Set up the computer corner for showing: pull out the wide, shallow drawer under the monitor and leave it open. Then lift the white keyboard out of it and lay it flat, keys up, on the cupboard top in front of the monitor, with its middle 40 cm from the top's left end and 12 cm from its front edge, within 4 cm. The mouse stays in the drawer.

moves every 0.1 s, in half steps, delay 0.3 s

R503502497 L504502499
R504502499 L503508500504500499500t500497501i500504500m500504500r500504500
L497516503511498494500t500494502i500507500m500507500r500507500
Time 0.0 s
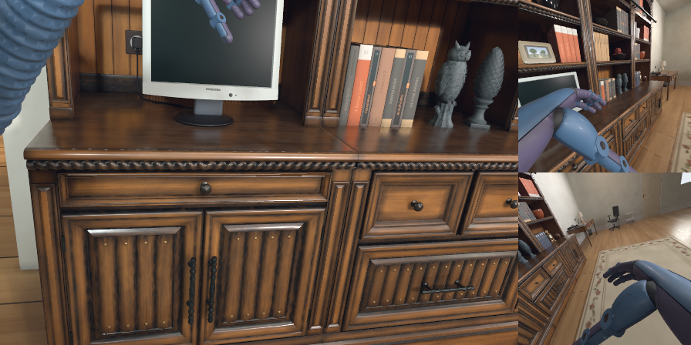C521 R560524261496554584600508499116t515473639i523611642m506611642r489611637e530594143 L493503417573568509480534408116t515527639i523389642m506389642r489389637e375570411

L491530506521494490500t500491502i500510500m500510500r500510500
L487546510528492486500t500490501i500511500m500511500r500511500
L487556513537492486500t500491503i500511500m500511500r500511500
L487562515543492486500t500491501i500511500m500511500r500511500e446614391
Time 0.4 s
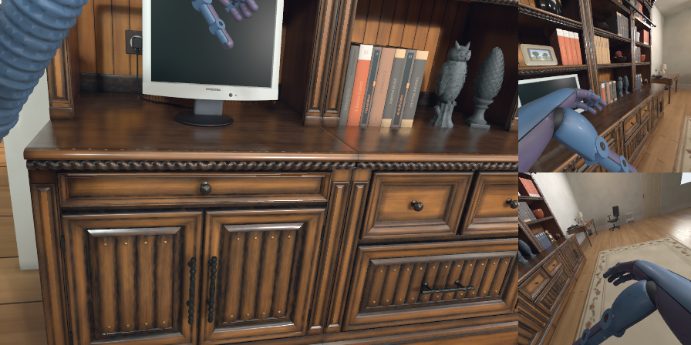C521 R560524261496554584600508499116t515473639i523611642m506611642r489611637e530594143 L493506418575564516483542411110t515521641i523396642m506396642r490395637e373578407

L484564515547494493500t500488500i500511500m500511500r500511500
L484564515548494501500t500487500i500511500m500511500r500511500
L486560514551496506500t500496499i500511500m500511500r500511500
L487560515551496509500t500497500i500511500m500511500r500511500e430546403
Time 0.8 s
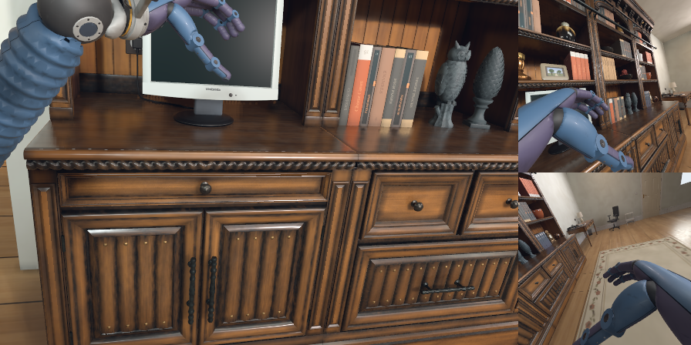C521 R560524261496554584600508499116t515473639i523611642m506611642r489611637e530594143 L490517422579551535492565424087t515510643i523409642m506408642r490408637e367594393

L487558515549496513500t500497498i500505500m500505500r500505500e429528416
L490554515548498517500t500493499i500504500m500505500r500504500
L491550514546500519500t500494501i500502500m500502500r500502500
L491550514546500522500t500495501
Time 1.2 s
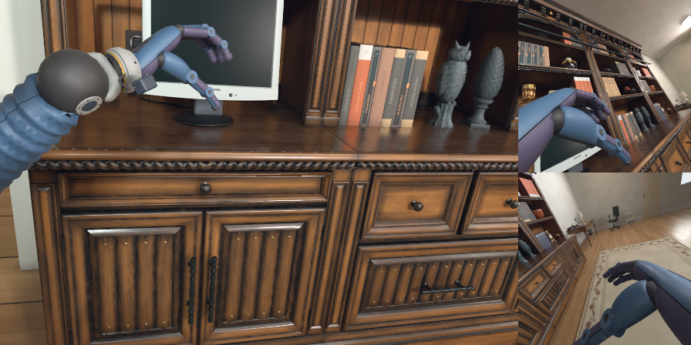C521 R560524261496554584600508499116t515473639i523611642m506611642r489611637e530594143 L485528427574539554489587452067t515504643i523422642m506422642r490422637e355608373

L491550514545500523500t500495501
L491546514544502524500t500496500
L491542514544504527500t500499500i500501500m500501500
L491542514542504529500t500494501i500504499m500502499
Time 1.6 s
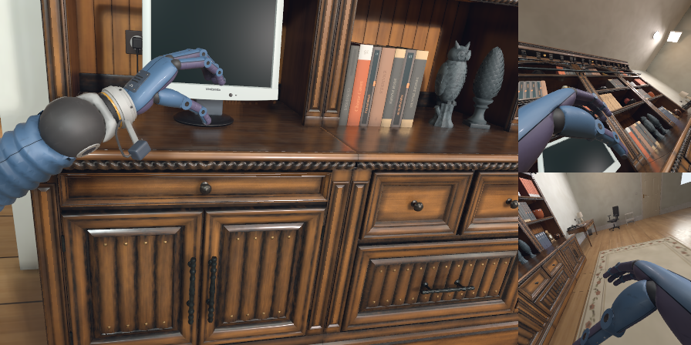C521 R560524261496554584600508499116t515473639i523611642m506611642r489611637e530594143 L482540431568527568473596489056t515496644i523425642m506425642r490424637e342609359

L491542511541502530500t500498500i500499500m501500500
L491542511541502530500i500499500m500499500
L491540514541504530500
L491538514539506532500
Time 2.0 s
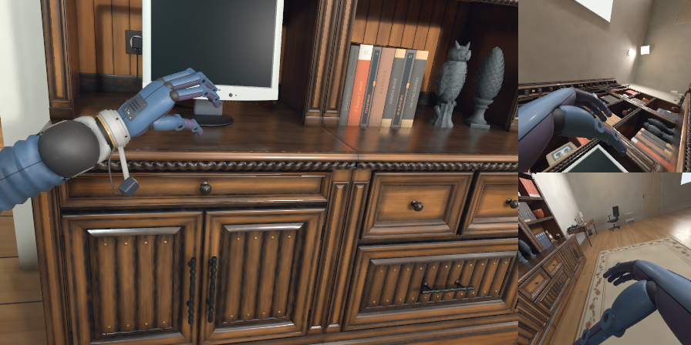C521 R560524261496554584600508499116t515473639i523611642m506611642r489611637e530594143 L479548434564519574453587519049t515491644i523427642m506426642r490424637e332603357

L491536514536508534500
L493536513536508534500
L493536513536506534500
L491536511538506536500
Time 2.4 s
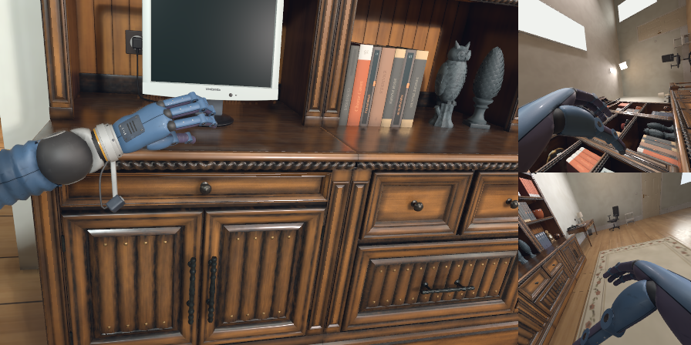C521 R560524261496554584600508499116t515473639i523611642m506611642r489611637e530594143 L477555437564512576439568541051t515491644i523425642m506425642r490424637e325596359

L491534511536508537500
L490532513534510537500
L493532513534510537500e463406528
L493532513532510539500e470396532
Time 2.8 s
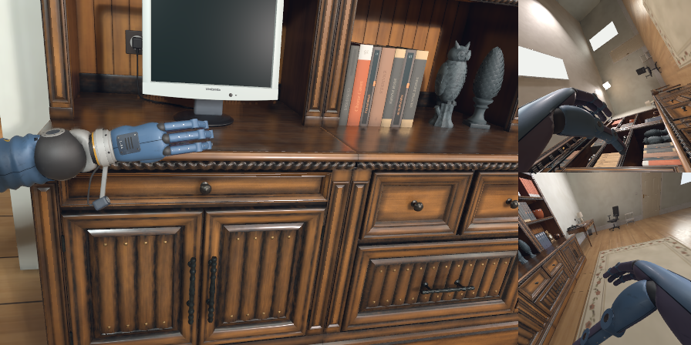C521 R560524261496554584600508499116t515473639i523611642m506611642r489611637e530594143 L475563440565507575427531561051t515491644i523425642m506425642r490424637e314575368

L493530513531510540500
L493528513531510540500
L493528513529508536500e490400527
L496524510525508531500e490452507
